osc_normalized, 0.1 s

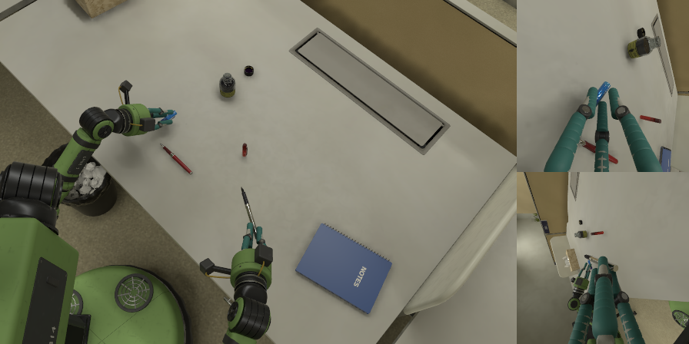R 496 183 169, 6 87 -49, 55 -44 -71, 14. L 257 563 49, 61 49 -62, 50 36 79, 20. Camera 454 -104 1103, 5 42 -90, 100 -2 5

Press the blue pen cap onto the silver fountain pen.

[0.000, 0.000, 0.000, 0.000, 0.000, 0.000, 0.83, 0.071, -0.067, 0.039, 0.044, -0.024, -0.172, 0.79]
